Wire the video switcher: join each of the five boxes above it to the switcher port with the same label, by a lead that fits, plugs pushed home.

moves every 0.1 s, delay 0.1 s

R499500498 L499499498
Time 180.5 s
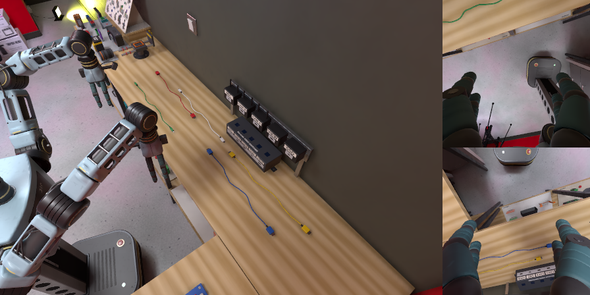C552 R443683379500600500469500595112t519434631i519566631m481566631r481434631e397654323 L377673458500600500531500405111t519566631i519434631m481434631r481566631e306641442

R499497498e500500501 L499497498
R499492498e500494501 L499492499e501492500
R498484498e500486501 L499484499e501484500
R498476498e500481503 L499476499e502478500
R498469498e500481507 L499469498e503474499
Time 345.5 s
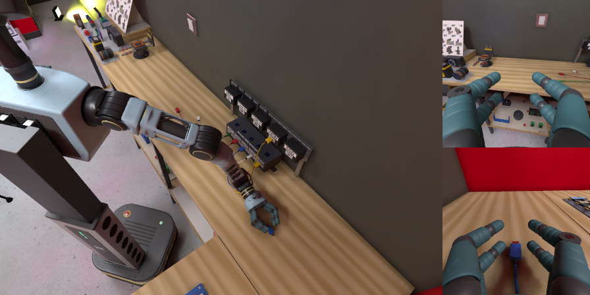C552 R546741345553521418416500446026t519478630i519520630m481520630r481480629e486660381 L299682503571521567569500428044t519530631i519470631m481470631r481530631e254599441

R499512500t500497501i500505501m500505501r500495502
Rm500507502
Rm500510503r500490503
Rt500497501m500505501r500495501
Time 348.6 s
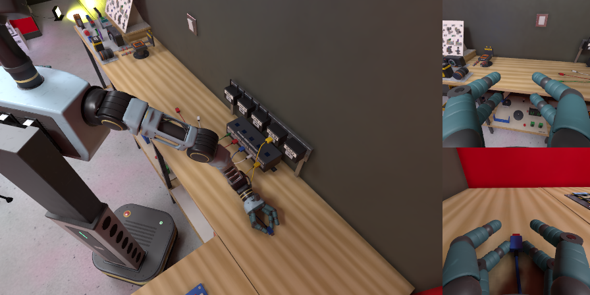C552 R546744346554521419417500444041t519471631i519528631m481515630r481485630e484664382 L299682503571521567569500428044t519530631i519470631m481470631r481530631e254599441

hold
R499490499500499500500
R498480502500497500500
R493472511500492500500
R485469523501486500500
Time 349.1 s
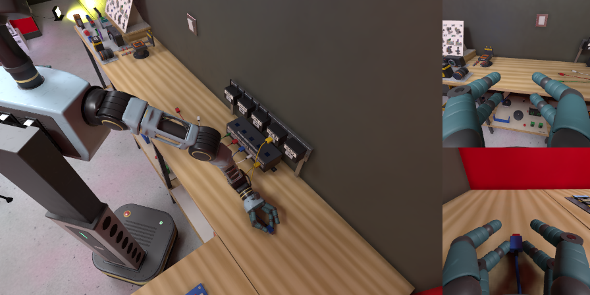C552 R546740346556521420418500442041t519471631i519528631m481515630r481485630e486660381 L299682503571521567569500428044t519530631i519470631m481470631r481530631e254599441

R478472535501481500500
R473477544500479499500
R471482549500477499500
R470485551500477499500
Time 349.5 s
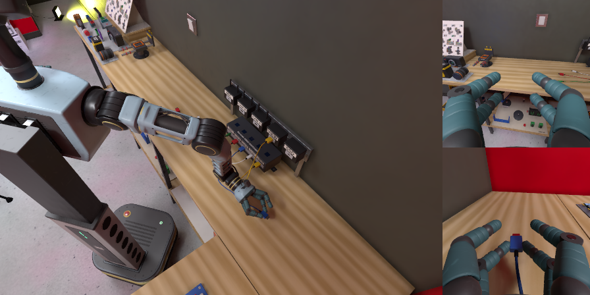C552 R539731359572521434433500426041t519471631i519528631m481515630r481485630e490646377 L299682503571521568569500428044t519530631i519470631m481470631r481530631e254599441

R470486551500476500500
R470487551500476499500
R470487551500476499500
R470488552500477499500
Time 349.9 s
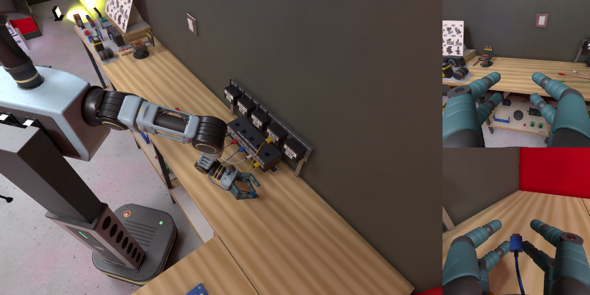C552 R527726379589522460459500409041t519471631i519528631m481515630r481485630e491643376 L299682503571521568569500428044t519530631i519470631m481470631r481530631e254599441

R471487552500477500500
R471487552500476500500
R471487551500476499500
R471488551500476499500
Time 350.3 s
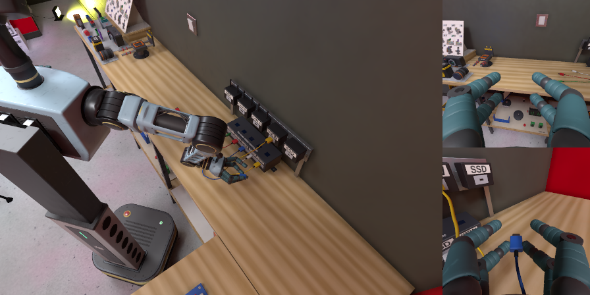C552 R517721398597522486486500401041t519471631i519528631m481515630r481485630e491644376 L299682503571521567569500428044t519530631i519470631m481470631r481530631e254599441

R471488551500476499500
R471487551500476500500
R471487551500475499500
R472487552500475499500
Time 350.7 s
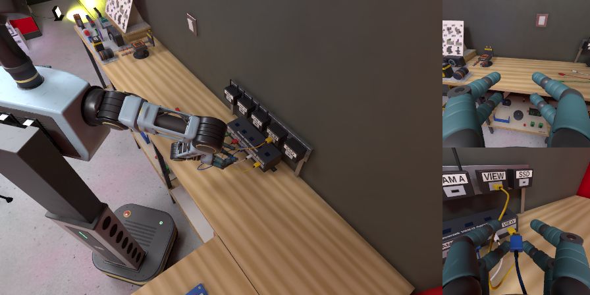C552 R507717416597522513514500401041t519471631i519528631m481515630r481485630e491646378 L299682503571521567569500428044t519530631i519470631m481470631r481530631e254599441

R472487552500475499500
R472487551500476500500
R473488549500477500500
R475489546501478500500
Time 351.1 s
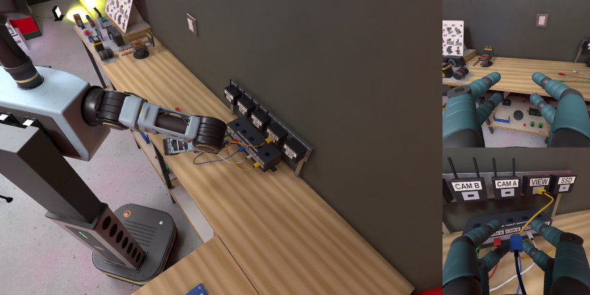C552 R497712434589522539540500408041t519471631i519528631m481515630r481485630e490647379 L299682503571521567569500428044t519530631i519470631m481470631r481530631e254599441

R478490541501480500500
R482491533501484500500
R488494521500489500500
hold
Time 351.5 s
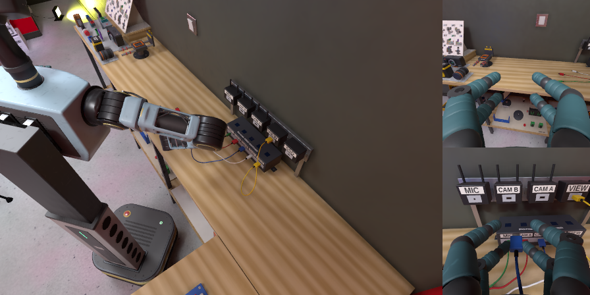C552 R490709447580521556557500418041t519471631i519528631m481515630r481485630e491647380 L299682503571521567569500428044t519530631i519470631m481470631r481530631e254599441

hold
R500500500
hold
hold
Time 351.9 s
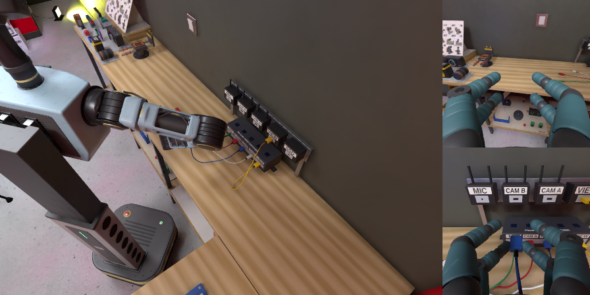C552 R490709448579521557559500419041t519471631i519528631m481515630r481485630e491647380 L299682503571521567569500428044t519530631i519470631m481470631r481530631e254599441

hold
R500496499e500496502 L500496499e500497500
R500489498e500489502 L500489499e500490500
R500480498e500480501 L500480498e500481499
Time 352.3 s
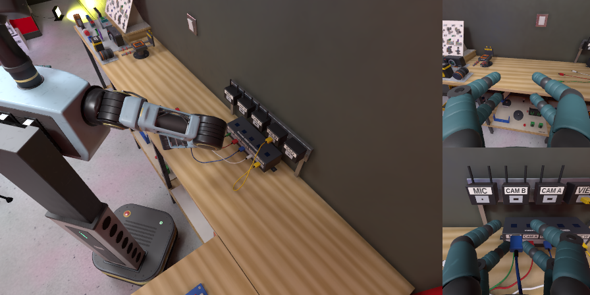C552 R490708448579521557559500419041t519471631i519528631m481515630r481485630e491645380 L299681503571521567569500428044t519530631i519470631m481470631r481530631e254597441

R500474498e500475500 L500474498e500475499
R500473499e500474501 L500473498e500474500
R500478499e500478502 L500478499e499478501
R500487499 L500486499e499487501
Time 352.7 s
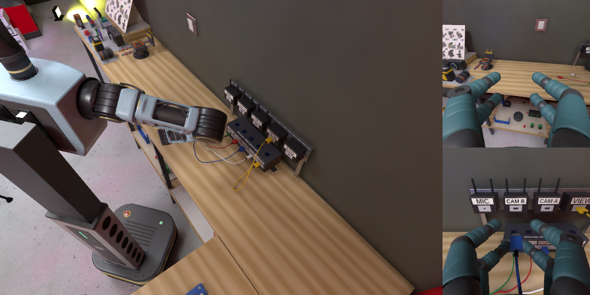C552 R490700448579521557559500419041t519471631i519528631m481515630r481485630e491639380 L299673503571521567569500428044t519530631i519470631m481470631r481530631e254591440

hold
hold
hold
R508501505
R517503511
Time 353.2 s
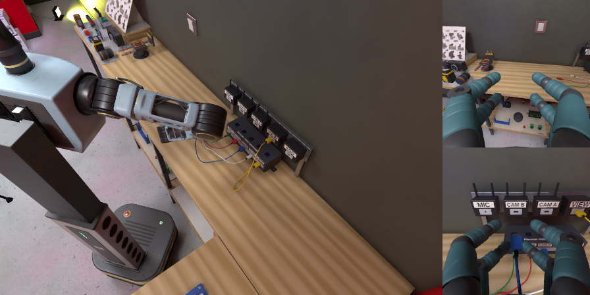C552 R490698448579521557559500419041t519471631i519528631m481515630r481485630e491635381 L299671503571521567569500428044t519530631i519470631m481470631r481530631e254587441

R527505518
R533507521500500499500 L500500499
R536508524
R536508524
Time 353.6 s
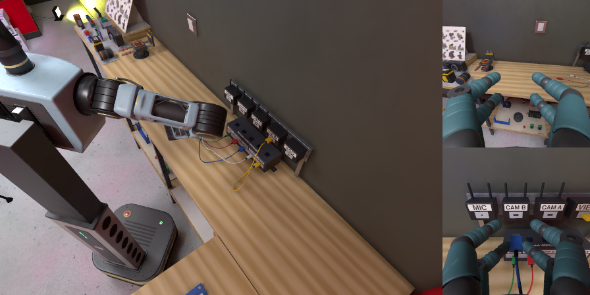C552 R499700454579521557559500419041t519471631i519528631m481515630r481485630e491635382 L299671503571521567569500428044t519530631i519470631m481470631r481530631e254587441

R533507521500499500500
R529506518
R523505515
R518504511
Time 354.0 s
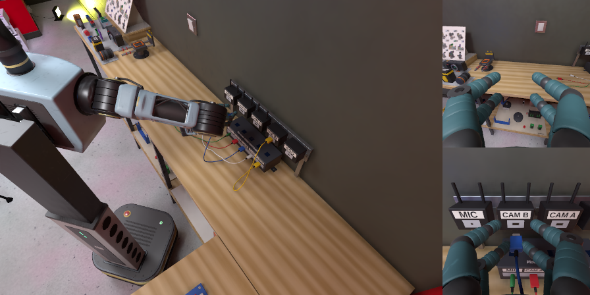C552 R510703462579520558559499419041t519471631i519528631m481515630r481485630e491636384 L299671503571521567569500428044t519530631i519470631m481470631r481530631e254587441

R510502507
hold
R501500500
hold
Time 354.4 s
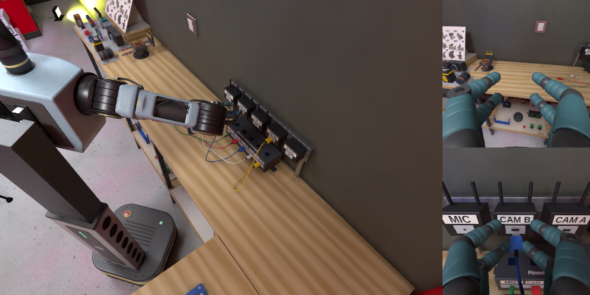C552 R514704465579520558559500420041t519471631i519528631m481515630r481485630e491636385 L299671503571521567569500428044t519530631i519470631m481470631r481530631e254587441

hold
hold
hold
R499499499
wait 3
R500500500
R502500501501500500500
R504500503501501500500
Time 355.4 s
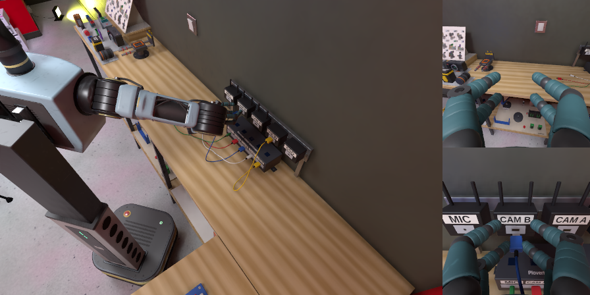C552 R514704465579520558559500420041t519471631i519528631m481515630r481485630e491637385 L299671503571521567569500428044t519530631i519470631m481470631r481530631e254587441

R505500504
R505500504
R505499503
R505499502
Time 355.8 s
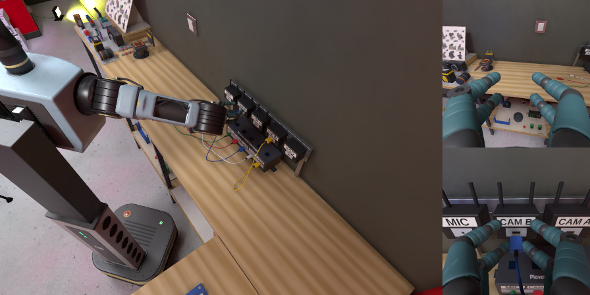C552 R516704467579520558559500419041t519471631i519528631m481515630r481485630e491637386 L299671503571521567569500428044t519530631i519470631m481470631r481530631e254587441

R504500502
R505500502
R506500503
R507500504
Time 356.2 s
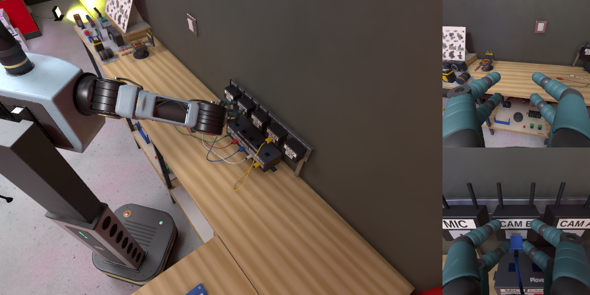C552 R517704467579520558559500419041t519471631i519528631m481515630r481485630e491637386 L299671503571521567569500428044t519530631i519470631m481470631r481530631e254587441

R508500504
R508501505
R510501506
R511501506
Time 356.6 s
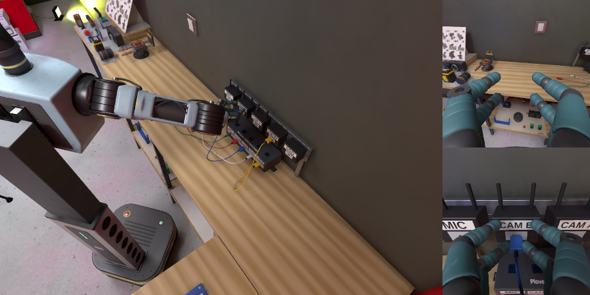C552 R517704468579521557559500419041t519471631i519528631m481514630r481485630e490637387 L298671502571520567569500428044t519530631i519470631m481470631r481530631e254587441

R512501507
hold
R510501505
hold
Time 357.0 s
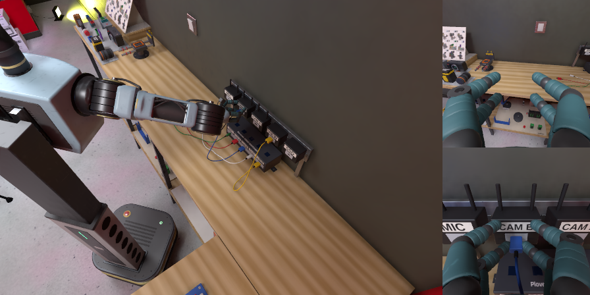C552 R518704469579521558559500419041t519471631i519528631m481514630r481485630e490637387 L298671502571520568569500428044t519530631i519470631m481470631r481530631e254587441

hold
R507501504m500459469r500542469
R504501502m500484493r500517493
R501501500t500499500i500501500m500501500r500499500
R498499497t500496500i500504500m500503500r500497500
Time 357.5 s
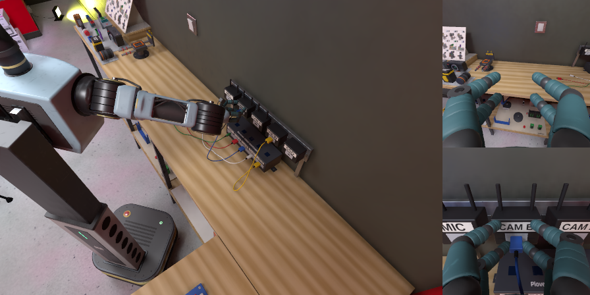C552 R518704469579521558559500419041t519471631i519528631m481516630r481484630e491637387 L298671503571521568569500428044t519530631i519470631m481470631r481530631e254587441

R491493492m500503500r500496500
R482486486501499499500t500499500i500501500
R471477481501496499500t500501500
R463473480501491500500m500509500r500491500
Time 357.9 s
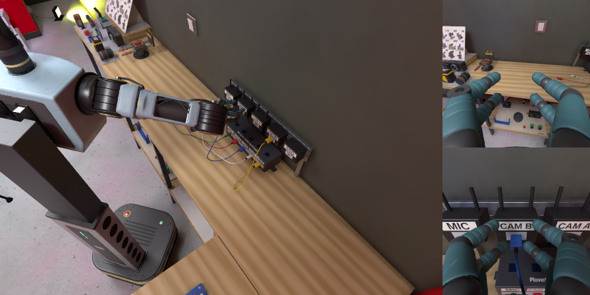C552 R513700465578520559560500420046t519469631i519531631m481519630r481480630e491634383 L299671503571521567569500428044t519530631i519470631m481470631r481530631e254587441

R455476485500485500500t500501500m500510501r500491501
R450484493500481500500t500501500m500509501r500492501
R446492500500478500500
R444497505501477500500r500497500
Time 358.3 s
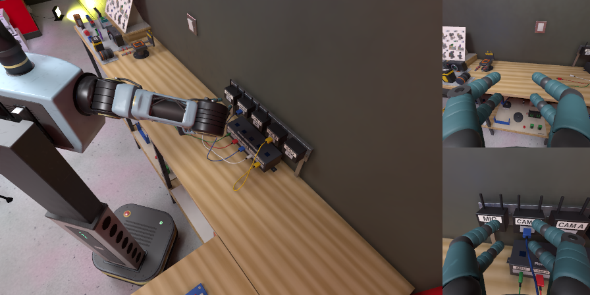C552 R496694462565520573575500433044t519470631i519530631m481528631r481472631e492628377 L299671503571521567569500428044t519530631i519470631m481470631r481530631e254587441

R443500508500477500500m500502500
R443503511500477500500
R445506515500477500500
R446508519501476500500
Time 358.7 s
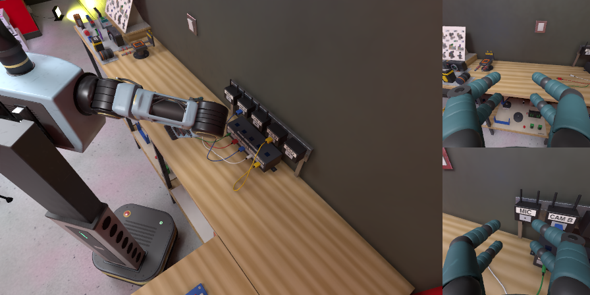C552 R479694465547521586588500452044t519470631i519530631m481530631r481470631e491629377 L299671503571521567569500428044t519530631i519470631m481470631r481530631e254587441

R449510523500476500500
R450512526500476500500
R452513529500476500500
R453514531500476500500e497517522
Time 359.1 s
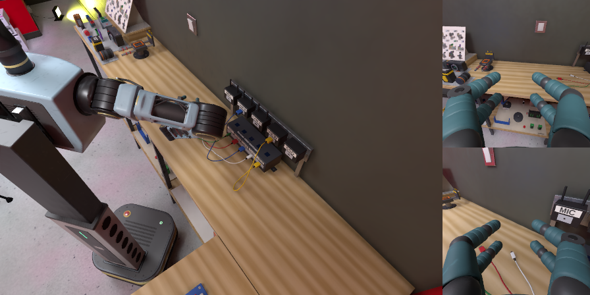C552 R459698475519520596598500481044t519470631i519530631m481530631r481470631e490637382 L299671503571521567569500428044t519530631i519470631m481470631r481530631e254587441

R454514531500476500500
R454514531500476500500
R454515531499476500500
R454515532499476500500
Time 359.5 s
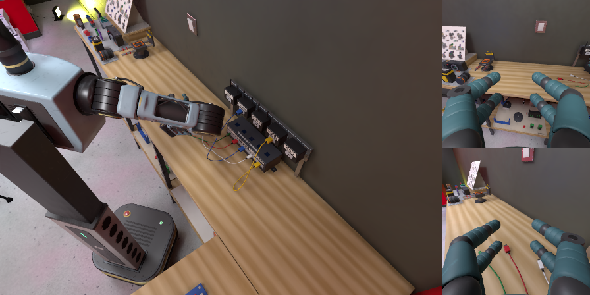C552 R442703486492520598600500508044t519470631i519530631m481530631r481470631e489643391 L299671503571521567569500428044t519530631i519470631m481470631r481530631e254587441

R454515532499477501500
R454516532499477500500
R456521531499477500500
R460527528499476500500e481516541
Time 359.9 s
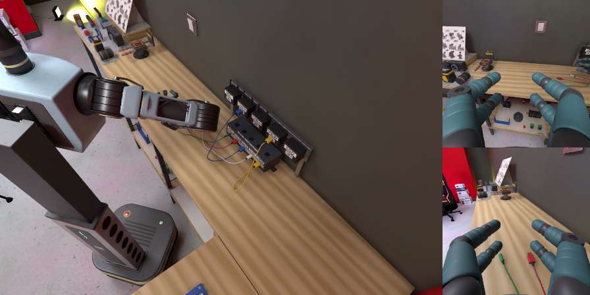C552 R428708495469520593595500532044t519470631i519530631m481530631r481470631e486648398 L299671503571521568569500428044t519530631i519470631m481470631r481530631e254587441

R467537523499477500500e477514546
R476545518499477499500
R485548512499479499500
R493546506499481499500
